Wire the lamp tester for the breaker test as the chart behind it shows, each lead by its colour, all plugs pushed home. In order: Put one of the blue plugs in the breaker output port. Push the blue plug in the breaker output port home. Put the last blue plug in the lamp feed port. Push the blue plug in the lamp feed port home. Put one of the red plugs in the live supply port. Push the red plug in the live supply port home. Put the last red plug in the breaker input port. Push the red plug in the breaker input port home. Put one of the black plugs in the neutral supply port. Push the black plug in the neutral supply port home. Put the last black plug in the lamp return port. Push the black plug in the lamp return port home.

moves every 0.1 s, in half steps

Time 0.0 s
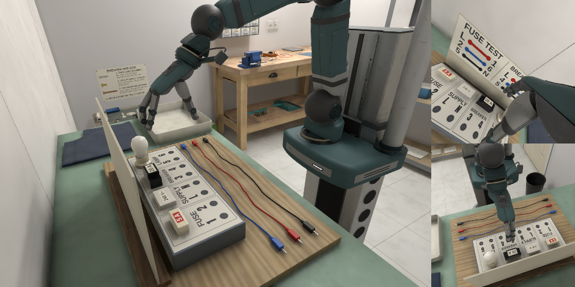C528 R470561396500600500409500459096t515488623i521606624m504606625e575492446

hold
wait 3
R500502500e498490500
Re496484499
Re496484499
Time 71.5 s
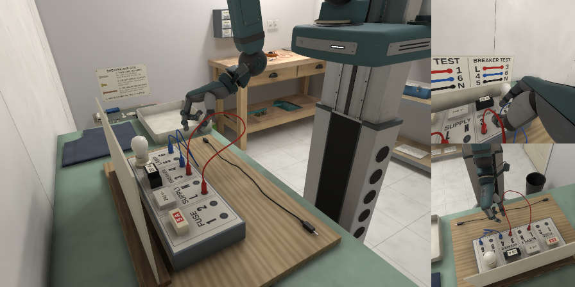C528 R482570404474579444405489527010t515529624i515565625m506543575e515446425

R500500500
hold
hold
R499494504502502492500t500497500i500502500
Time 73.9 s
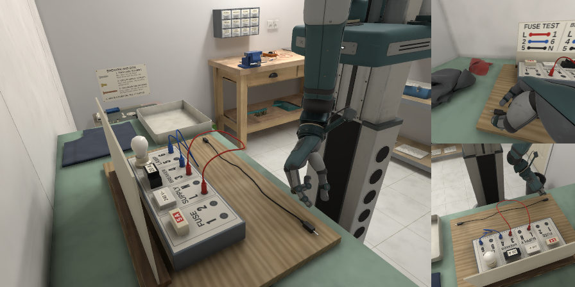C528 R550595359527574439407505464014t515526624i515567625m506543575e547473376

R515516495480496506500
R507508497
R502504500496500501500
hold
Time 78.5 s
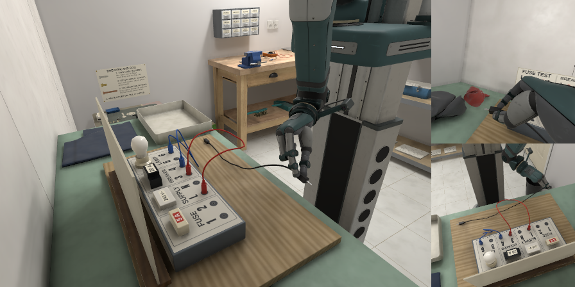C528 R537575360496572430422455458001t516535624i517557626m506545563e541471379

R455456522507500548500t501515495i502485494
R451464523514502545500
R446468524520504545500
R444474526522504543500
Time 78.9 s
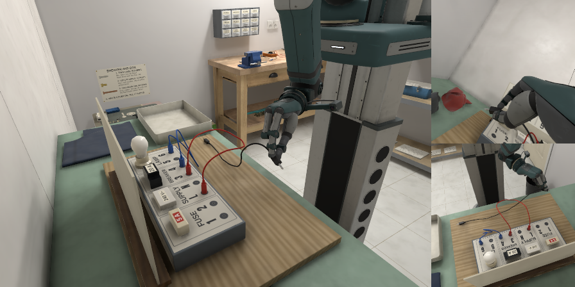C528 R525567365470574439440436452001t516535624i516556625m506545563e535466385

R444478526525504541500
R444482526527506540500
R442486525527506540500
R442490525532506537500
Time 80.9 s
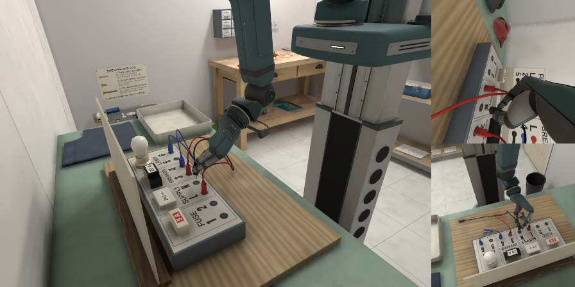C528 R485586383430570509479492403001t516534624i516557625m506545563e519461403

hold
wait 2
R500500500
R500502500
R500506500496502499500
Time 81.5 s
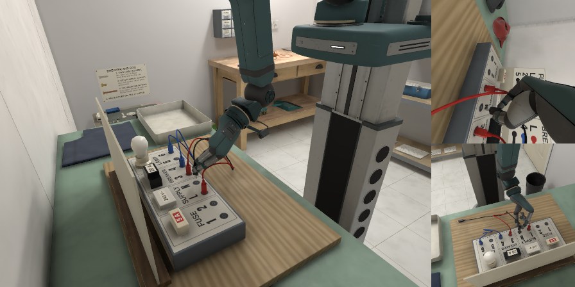C528 R485587383430570509479492403001t516534624i516557626m506545563e519461403

R500510500494504499500
R500512500
R500510500
R498510500
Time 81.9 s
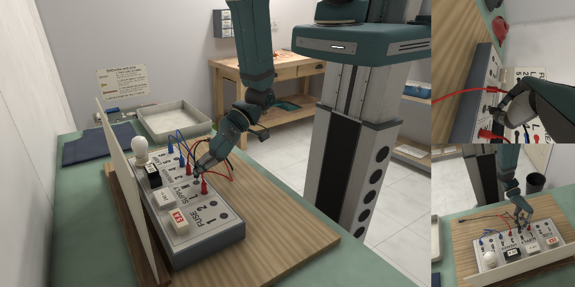C528 R485589383430571509477489403001t516534624i516557626m506545563e519464402

R498510500
R500506500500500500500t500508498i501492497m500500501
Rt502509498i502491497
Rt502510497i502489496m500501500
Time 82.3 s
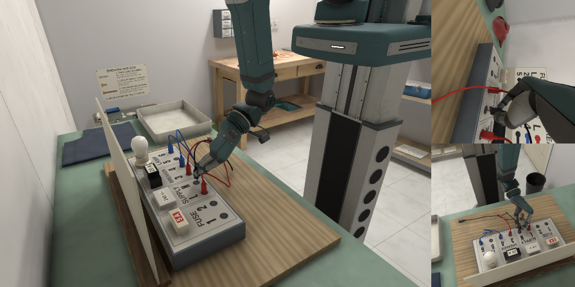C528 R485590383430571508477489403001t514535624i516557625m506545564e518465402

Rt502512497i502488496m500500499
Rt502513496i502486495m500500499
R496500501t503515495i503485494
R496496501i503484494
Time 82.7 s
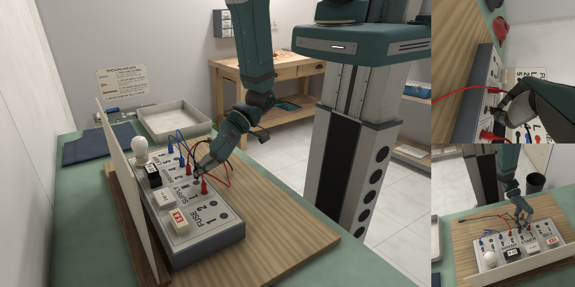C528 R485589383430571508477489403001t514535624i516557626m506545563e518465402

R498490502
R498486502t502513496i501487495
R498488502t501508498i500491497
Rt501506499i500493498
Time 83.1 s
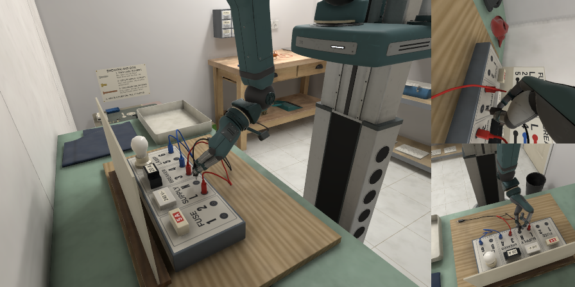C528 R485587383430571509477489403001t514535624i516556626m506545563e519462403

R500498500
Rm500500501
hold
R502502500
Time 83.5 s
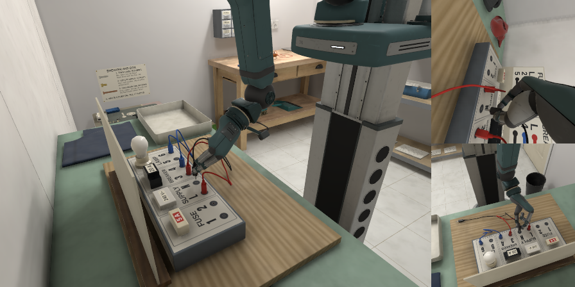C528 R485587383430571509477489403001t514534625i516557626m506545563e519462403

R502506500
R502508500500500498500
R500508500
R500510500
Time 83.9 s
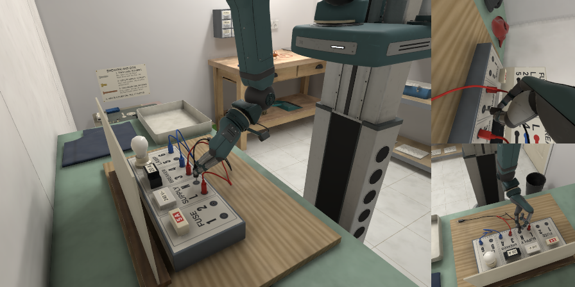C528 R485588383431572509477489403001t514534625i516557626m506545563e519463402

R500510500
R500508500t502508498i502491497
hold
hold
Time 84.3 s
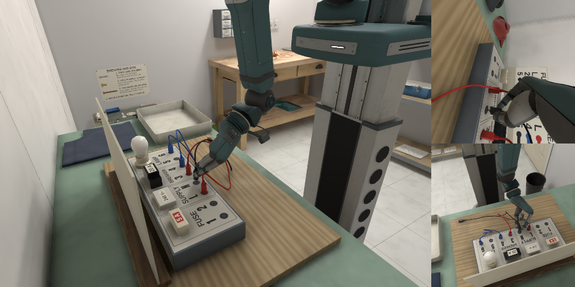C528 R485590383431572509477489403001t515534625i516557626m506545563e518465402

R500502502t501510497i501490497
Rt501511497i501489496
Rt502514496i502486495
R498506502t502517494i503483493m500500499
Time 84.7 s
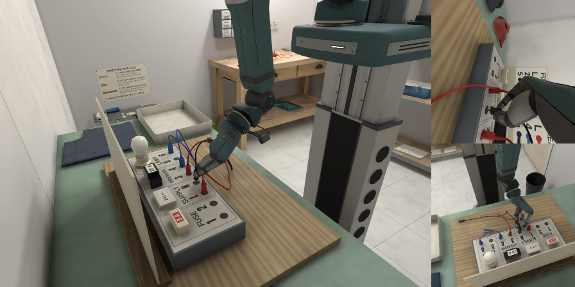C528 R485590383431572509477489403001t515535625i516556626m506545563e518465402

R498508502t502519493i503481492
R498510502t503520493
R498512502t503519493i504481492
hold
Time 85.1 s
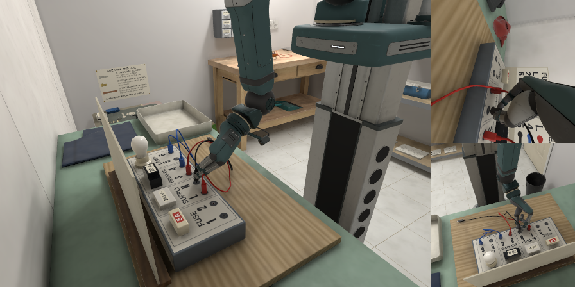C528 R485591383431571508477489403000t514535624i517556626m506545563e518466402

hold
hold
hold
hold
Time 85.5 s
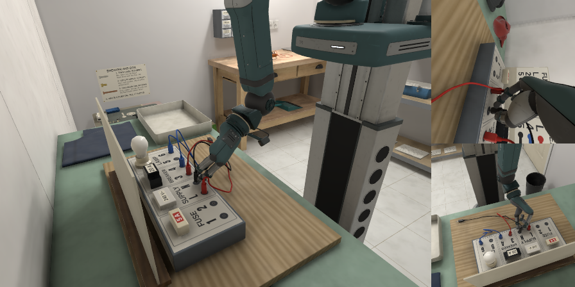C528 R485592383431572508477489403000t512538623i525551624m506545563e518467401

Ri494488494
hold
R497500506i496486493
R495496507500502500500i500483493
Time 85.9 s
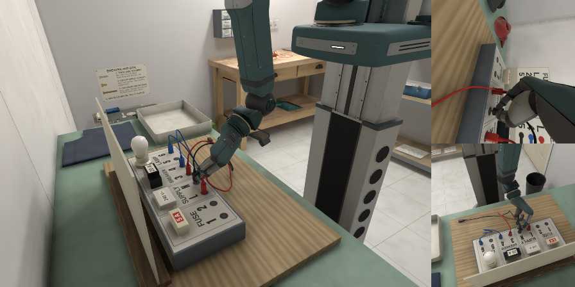C528 R486592383431572508477489403000t512540623i519554625m506545563e518467401

R494496509t505512496i501485494
Rt504510497i500486494
R497502506t504512496i502484493
R497506506t503514495i501482492
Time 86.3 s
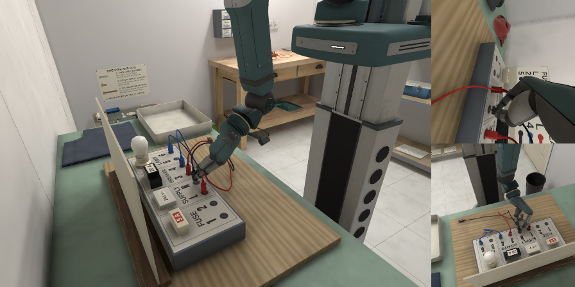C528 R485592384431572509476489404000t513540623i517554626m506545563e518466402

hold
R497504504t504514495
R497504504i503481492
hold
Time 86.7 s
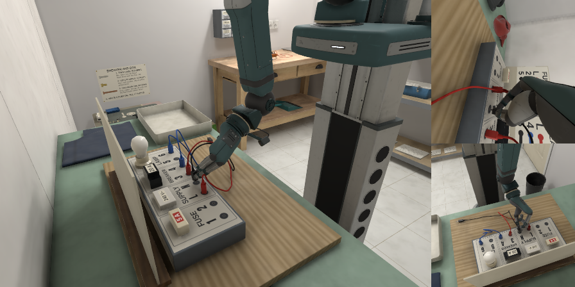C528 R485592384431571509476489404000t513542623i518555626m506545563e518467402

hold
Rt502507497i497488494
Rt501502500i495495498m500500501
Rt502498501i496498499m500499503
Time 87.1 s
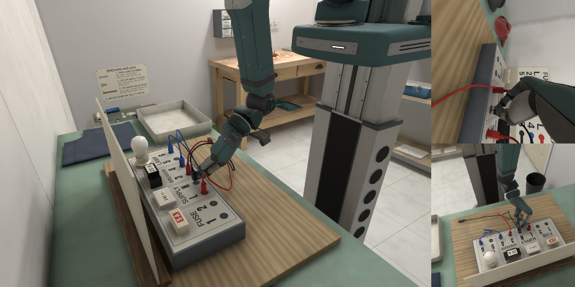C528 R486592384431572509476489403000t512544622i518551625m506545563e518467402

Rm500499504
Rm500499504
Rm500500503
R491500502t501499500i500500499m500500503
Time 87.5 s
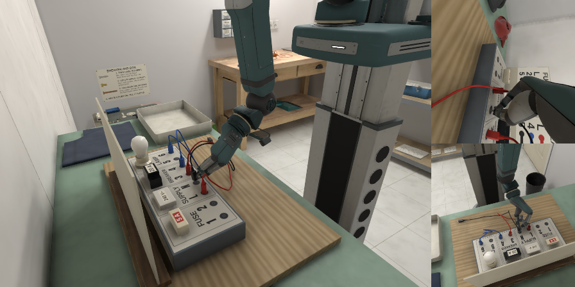C528 R486592384431572509476489403000t515541623i517551625m506544567e518467402

R493498503t501493501i499507500m500500505
R493496503t501489501i498512501m500500506
R496496501i498512501m500500502
R500496502i498509501m500500502
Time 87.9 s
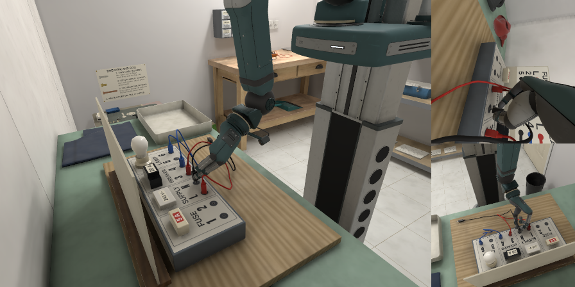C528 R485591384431572509476489404005t515532624i516561625m506544573e518466402

R502494500i499506500
R506488499500498500500t500499500i499504500
R513480498
R516470499500496500500i500501500
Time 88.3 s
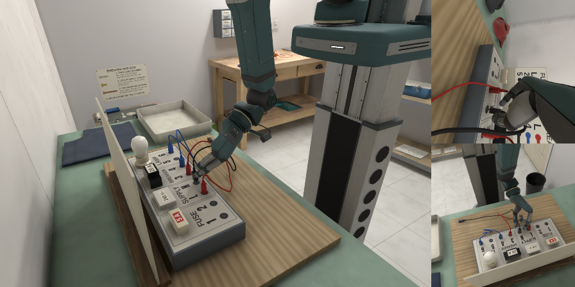C528 R487589384431572508477489403010t515530624i515567625m506544574e519464402

R520464500i500498500
R518464500500496500500
R515472499i500498500
R508484500500498500500
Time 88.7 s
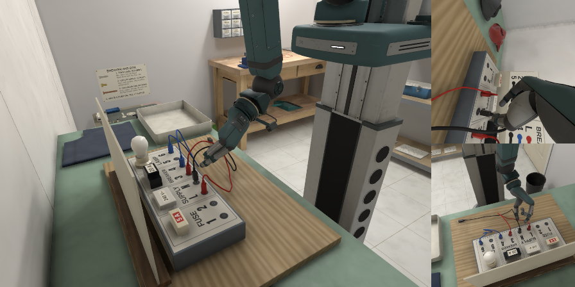C528 R491582383431572507479489403009t515530624i515565625m506543574e522456402

Ri500499500
hold
R500500500
R498500500i500499500
R490506500504500499500
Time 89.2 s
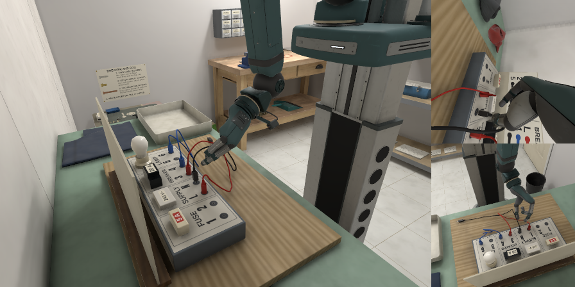C528 R491581383431572507480489403009t515530624i515564626m506543574e522456402

R480514500507500495500
R472520499509502494500
R469520500509502494500
R475516501509500496500
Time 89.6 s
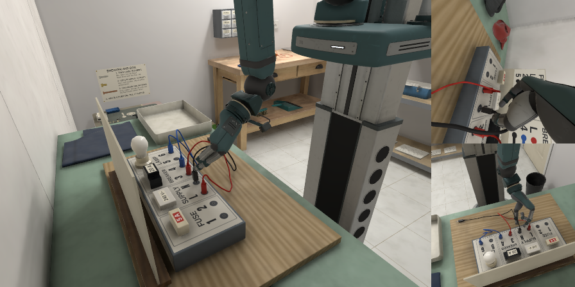C528 R486585383433574512478496402009t515530624i515564626m506543574e521456404

R484512501507500497500
R490508500
R494504499502500498500
hold
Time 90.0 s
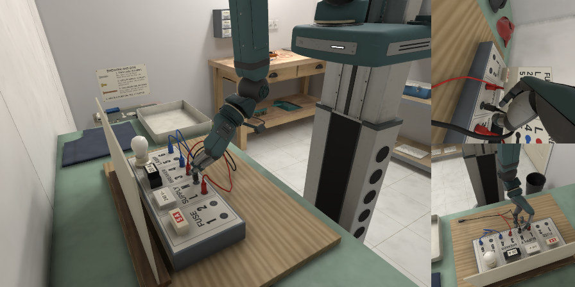C528 R483587383434574514479500402009t515530624i515564626m506543574e520457404

hold
hold
R500500500t500504500i501494500
R500502500
R500504500t500504500i501494500
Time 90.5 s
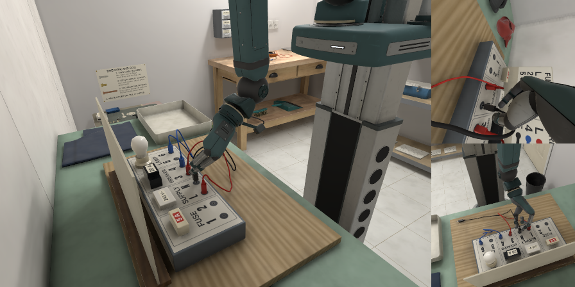C528 R483587383435574514479500402004t515532624i516560626m506544574e520457404

Rt500504500i501494500
Ri500494500
Rt499504500i500494499
Rt500502500i501493499
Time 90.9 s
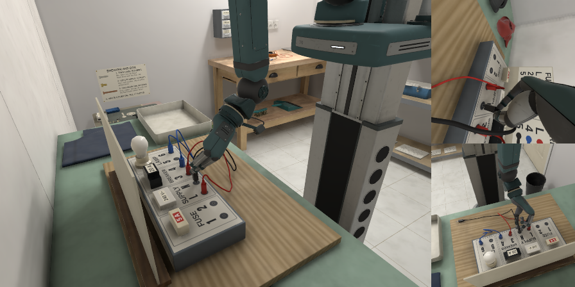C528 R483587383435574514479500402000t515535624i516554626m506543574e520457404

Rt500503499
Rt501509497i502489496m500500498
Rt501514495i503485494m500500497
Ri503485494m500500497
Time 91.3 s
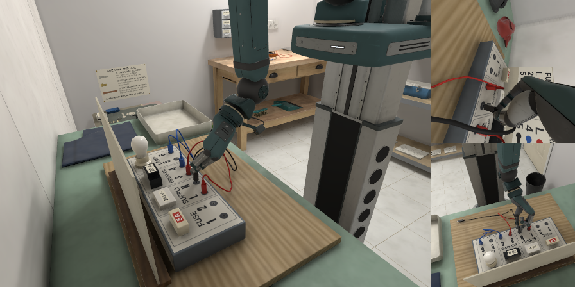C528 R483587383435574514479500402000t516536624i517553626m506544572e520457404

R502502500m500500497
R504504501m500500497
R504506501m500500497
R504508503
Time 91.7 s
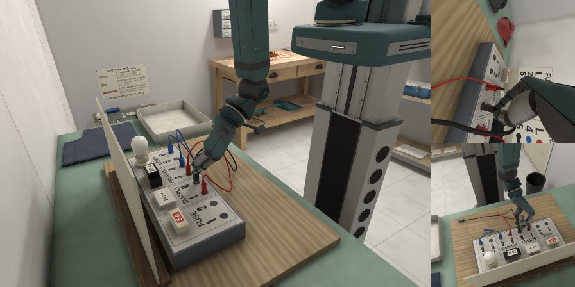C528 R483587383434574514479500402000t516536624i520552626m506544569e520457404

Ri499485494m500500497
hold
hold
R500502502500500500500m500500497
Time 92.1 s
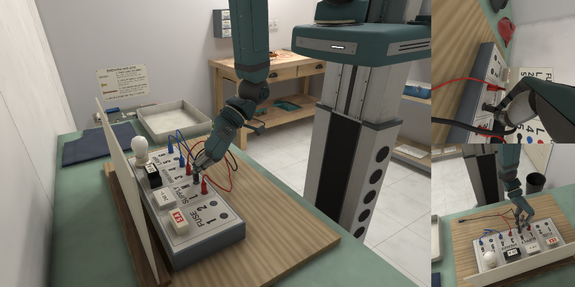C528 R484588383434574514479500402000t515537624i516553626m507544566e520458404

hold
hold
R500502500m500501499
R500504498
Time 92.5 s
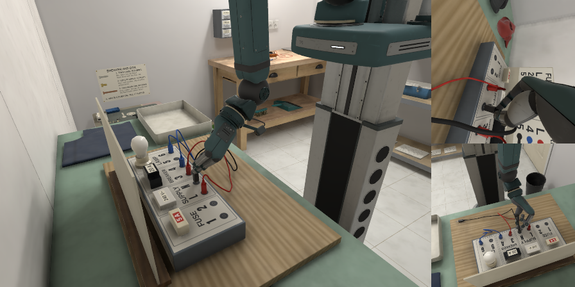C528 R484588383434574514479500402000t515536624i516552626m507544563e520458404

R500508500
R502512502
R502516502
R502520502
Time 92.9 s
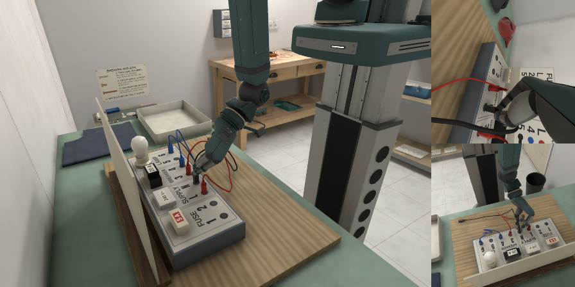C528 R484589383434574514479499402000t514537624i516553626m507545563e520459403

R501522504
R503522505
R503526505
R505528505
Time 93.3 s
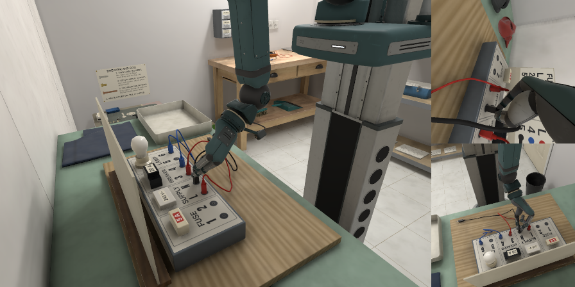C528 R484590383433573513479498402000t513537624i516553626m507545563e519461403

hold
hold
R503520505i503485494
R501512504t503507498i502491496m500500502
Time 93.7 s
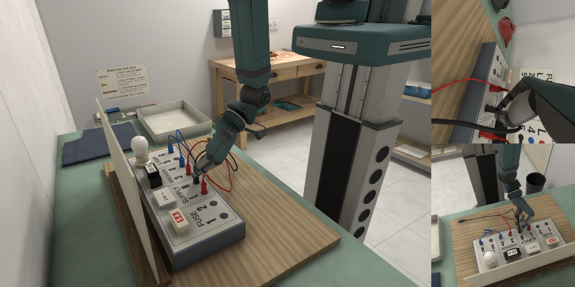C528 R484590383433573513479498402000t513538624i516554626m507545563e519461403

R502504502t503498500i500503499m500499507
R502498502t502492501i499512500m500499508
R504494501t502491501i499511500
R506486499i499510500
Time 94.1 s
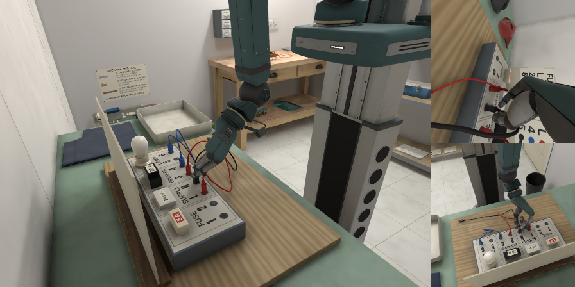C528 R484589383435574514479500402008t515530624i515564626m507544571e520459403

R511476498500498500500t500497500i499503499m500500502
R517464495500496500500m500500502
R525448495500494500500i500499500m500500502
R532436494500494500500m500500502
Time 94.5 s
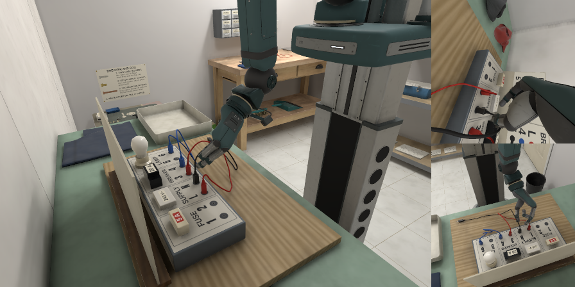C528 R489580382434574512482500402010t515529624i515565625m507544573e524451404

R532436494500494500500
R527444495500494500500
R517468497
hold
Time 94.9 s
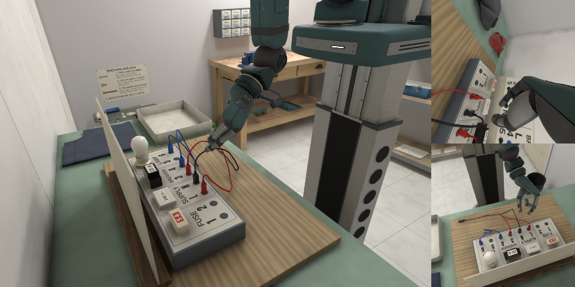C528 R494570381434574509485500401010t515529624i515565625m507544574e531440406

R500500500
hold
R500500502502500498500t500497500i500502500
R498500512505502493500
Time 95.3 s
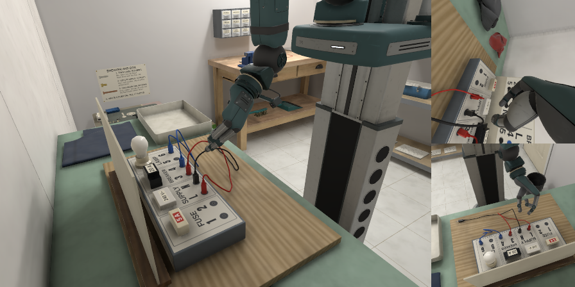C528 R494570382435575511485501401012t515527624i515566625m507544574e531440406

R497500528511506488500t500498500
R496500562513512484500
R494500595515518485500
R493500609516522483500
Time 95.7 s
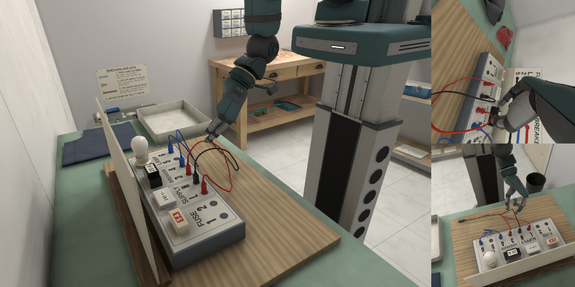C528 R494570397445580524476513404014t515526624i515567625m507544574e530435413

R493500611516524483500
R490500612514526482500
R490502614512526482500
R490510612509526485500
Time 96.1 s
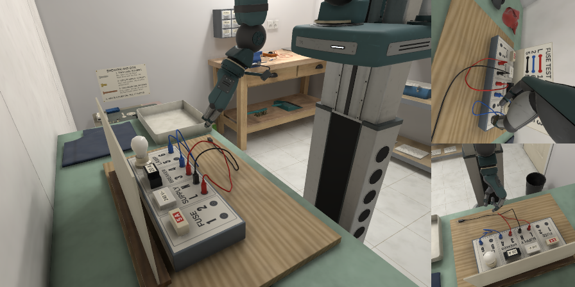C528 R493571421462583541461525412014t515526624i515567625m507544574e528430427

R491522610506528491500
R492538604504526501500
R495552599502524511500
R496564593500524520500
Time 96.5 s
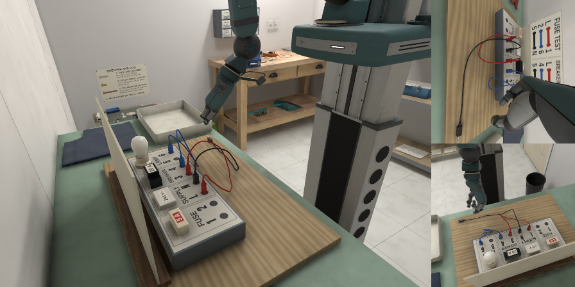C528 R492580442469582548444525421014t515526624i515567625m507544574e518437439

R498572583499522526500
R499568569501518529500
R500556555502514531500
R502542541502512533500
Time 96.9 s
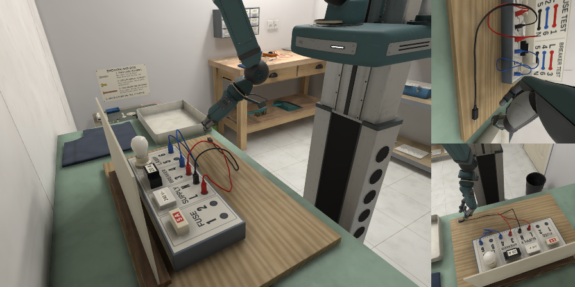C528 R491593456459574553430512429014t515526624i515567625m507544574e504461449

R504532529502508531500
R502522519501506525500
R502514513500504518500
R501508506502502511500
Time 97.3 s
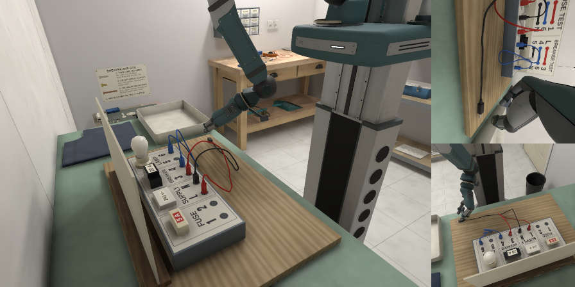C528 R492597460449566555427500432014t515526624i515567625m507544574e499478453

R500502502501500504500
R500500500
hold
R500504500
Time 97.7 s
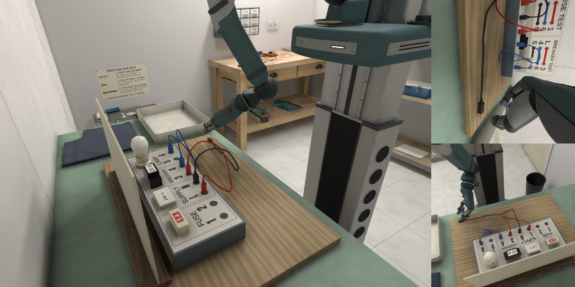C528 R491597460449566555427500432014t515526624i515567625m507544574e499479454

R500518502
R498532502
R498540500
R498542500
